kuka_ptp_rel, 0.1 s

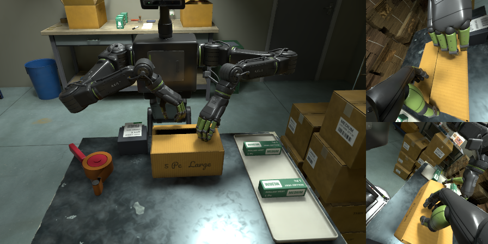R joints 74 26 -64 121 86 -81 0, 328 17 170, 1 -7 -100, -1 100 -7, 26, tips 15 29 124, 21 68 126, 3 72 127, -12 65 122, -28 67 109. L joints 96 59 -91 122 88 -64 15, 408 163 153, -10 10 -99, -65 75 14, 83, tips 16 3 125, 24 -93 126, 4 -97 125, -12 -97 122, -28 -97 106. Torso joints 371. Base. Camera 1200 26 680, -85 4 -53, 5 100 0

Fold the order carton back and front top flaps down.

R: PTP_REL {A1 0.45, A2 3.22, A3 2.25, A4 0.73, A5 2.82, A6 -1.00, A7 -1.32}
R: GRIP(28.9)
R: SET_thumb({thumb_x 0.7, thumb_y -7.7, thumb_z 0.0})
R: SET_index({index_x 0.4, index_y 7.5, index_z -0.3})
R: SET_middle({middle_x 0.0, middle_y 4.8, middle_z -0.8})
R: SET_ring({ring_x -0.3, ring_y 6.8, ring_z 0.3})
R: SET_little({little_x 0.8, little_y 7.3, little_z -0.1})
L: PTP_REL {A1 1.35, A2 0.01, A3 1.25, A4 -0.38, A5 2.00, A6 -1.70, A7 -0.37}
L: GRIP(81.7)
